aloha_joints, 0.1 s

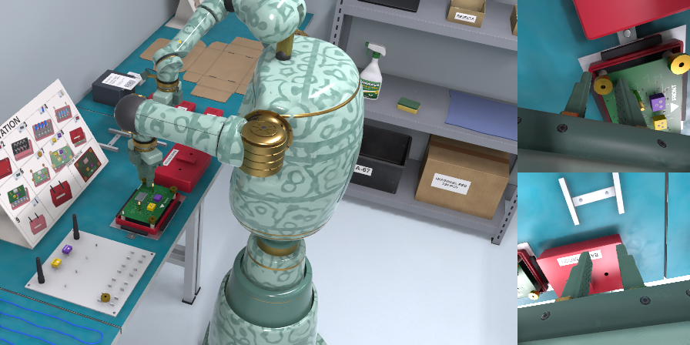R joints 109 49 -128 115 -114 73 -129, 413 -250 130, 0 -1 -100, -13 -99 1, 32. L joints 96 -7 -128 79 117 -62 152, 416 -49 48, -1 0 -100, -80 61 1, 31. Torso joints 368. Base. Camera -62 1337 1226, 8 -79 -61, -98 -18 10
[1.675, -0.130, -2.236, 1.375, 2.034, -1.080, 2.653, 0.28, 1.904, 0.855, -2.229, 2.007, -1.993, 1.269, -2.244, 0.29, 0.368, 0.000, 0.000, 0.000]

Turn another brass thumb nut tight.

[1.676, -0.130, -2.238, 1.377, 2.034, -1.077, 2.667, 0.10, 1.904, 0.855, -2.229, 2.007, -1.993, 1.269, -2.244, 0.29, 0.368, 0.000, 0.000, 0.000]
